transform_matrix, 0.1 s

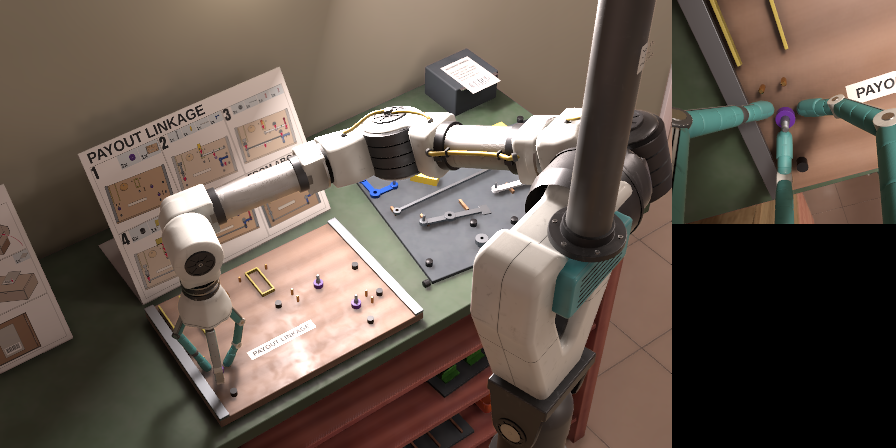R 515 157 33, 0 0 -100, -91 -41 0, 24, tips 0 -17 199, 17 10 199, -16 10 199. Base. Camera -371 800 1395, 49 -53 -70, -76 -65 -4
matrix: 0.415 -0.910 0.001 0.515 -0.910 -0.415 0.000 0.157 0.000 -0.002 -1.000 0.033; gripper: 0.024; thumb: 0.000 -0.017 0.199; index: 0.017 0.010 0.199; middle: -0.016 0.010 0.199
base: 0.000 0.000 0.000

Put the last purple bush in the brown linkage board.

matrix: 0.403 -0.915 0.001 0.514 -0.915 -0.403 0.001 0.151 0.000 -0.001 -1.000 0.062; thumb: 0.000 -0.018 0.199; index: 0.016 0.009 0.199
